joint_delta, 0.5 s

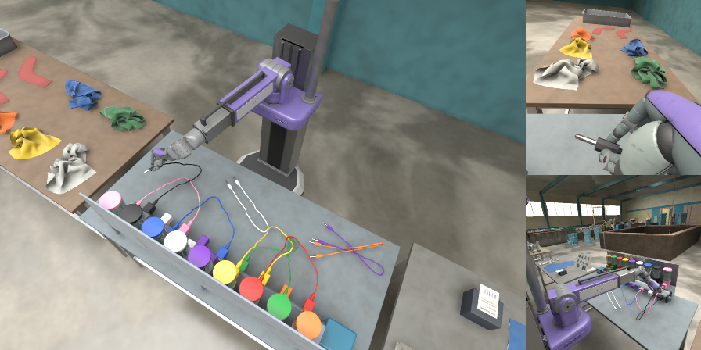R joints 7 87 131 -44 -73 122, 727 -216 207, 49 -17 -86, -35 -94 -2, 0, tips 16 40 121, 16 63 122, 7 33 70, -8 28 64, -17 31 56. Torso joints 704. Base. Camera 1140 566 1309, -50 -26 -83, -54 84 6

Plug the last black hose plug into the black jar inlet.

R414482515511574428500t505531482i506469487m500500500r500500499l501500501 B500500500
